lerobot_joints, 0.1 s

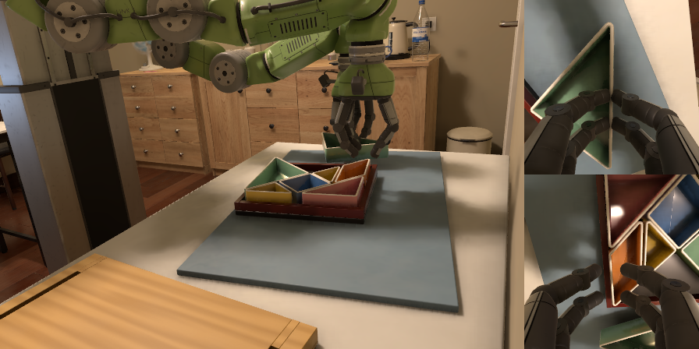R joints -25 52 26 18 139 119 -25, 636 57 97, -2 -1 -100, -99 -15 2, 20, tips 18 -18 146, 18 18 147, -18 18 147, -18 -18 147. L joints 4 7 49 59 115 153 2, 553 234 66, 0 1 -100, 33 94 0, 0, tips 19 5 145, 18 -8 146, -18 -7 145, -18 6 146. Torso joints 631. Base. Camera 858 -658 318, -50 80 -33, 86 50 -9
{"right_j1.pos": -24.7, "right_j2.pos": 52.4, "right_j3.pos": 25.6, "right_j4.pos": 18.0, "right_j5.pos": 139.5, "right_j6.pos": 119.4, "right_j7.pos": -24.7, "right_grip.pos": 16, "right_thumb_x.pos": 18.4, "right_thumb_y.pos": -18.3, "right_thumb_z.pos": 146.4, "right_index_x.pos": 18.4, "right_index_y.pos": 17.8, "right_index_z.pos": 146.8, "right_middle_x.pos": -18.4, "right_middle_y.pos": 18.0, "right_middle_z.pos": 146.6, "right_ring_x.pos": -18.4, "right_ring_y.pos": -18.1, "right_ring_z.pos": 146.8, "left_j1.pos": 4.0, "left_j2.pos": 6.9, "left_j3.pos": 48.5, "left_j4.pos": 59.3, "left_j5.pos": 115.0, "left_j6.pos": 153.2, "left_j7.pos": 1.9, "left_grip.pos": 0, "left_thumb_x.pos": 18.6, "left_thumb_y.pos": 5.2, "left_thumb_z.pos": 145.4, "left_index_x.pos": 18.4, "left_index_y.pos": -7.7, "left_index_z.pos": 146.0, "left_middle_x.pos": -18.4, "left_middle_y.pos": -7.3, "left_middle_z.pos": 145.5, "left_ring_x.pos": -18.4, "left_ring_y.pos": 5.7, "left_ring_z.pos": 145.5, "t1.pos": 631.2, "forward.pos": 0.0, "left.pos": 0.0, "turn_left.pos": 0.0}

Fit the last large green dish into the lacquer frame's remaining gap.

{"right_j1.pos": -21.8, "right_j2.pos": 49.0, "right_j3.pos": 33.3, "right_j4.pos": 17.2, "right_j5.pos": 136.0, "right_j6.pos": 125.2, "right_j7.pos": -30.9, "right_grip.pos": 37, "right_thumb_x.pos": 18.4, "right_thumb_y.pos": -33.3, "right_thumb_z.pos": 146.4, "right_index_x.pos": 18.4, "right_index_y.pos": 32.8, "right_index_z.pos": 146.8, "right_middle_x.pos": -18.4, "right_middle_y.pos": 33.0, "right_middle_z.pos": 146.6, "right_ring_x.pos": -18.4, "right_ring_y.pos": -33.1, "right_ring_z.pos": 146.8, "left_j1.pos": 3.2, "left_j2.pos": 5.8, "left_j3.pos": 56.4, "left_j4.pos": 55.3, "left_j5.pos": 107.4, "left_j6.pos": 162.3, "left_j7.pos": -2.6, "left_grip.pos": 0, "left_thumb_x.pos": 18.5, "left_thumb_y.pos": -25.8, "left_thumb_z.pos": 122.3, "left_index_x.pos": 18.4, "left_index_y.pos": 37.4, "left_index_z.pos": 108.1, "left_middle_x.pos": -18.4, "left_middle_y.pos": 36.4, "left_middle_z.pos": 108.9, "left_ring_x.pos": -18.4, "left_ring_y.pos": -36.6, "left_ring_z.pos": 109.3, "t1.pos": 631.0, "forward.pos": 0.0, "left.pos": 0.0, "turn_left.pos": 0.0}
